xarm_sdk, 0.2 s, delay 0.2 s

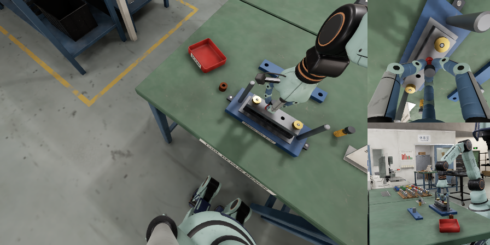R 378 169 97, 0 1 -100, 100 2 0, 12, tips 0 -13 146, 13 7 146, -12 7 145. Base. Camera 25 245 534, 28 23 -93, 62 -78 0
arm.set_servo_cartesian([378.2, 169.3, 97.1, -179.8, -0.3, 90.9])
arm.set_gripper_position(71)
arm.move_thumb(0.0, -12.9, 145.5)
arm.move_index(13.1, 7.3, 145.7)
arm.move_middle(-11.9, 7.2, 145.5)
base.move(0.0, 0.0, 0.0)

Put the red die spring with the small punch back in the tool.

arm.set_servo_cartesian([378.2, 169.4, 97.3, -179.9, -0.3, 90.9])
arm.set_gripper_position(112)
arm.move_thumb(0.0, -17.7, 146.0)
arm.move_index(17.5, 9.5, 146.1)
arm.move_middle(-15.4, 9.1, 145.7)
base.move(0.0, -0.2, 0.0)
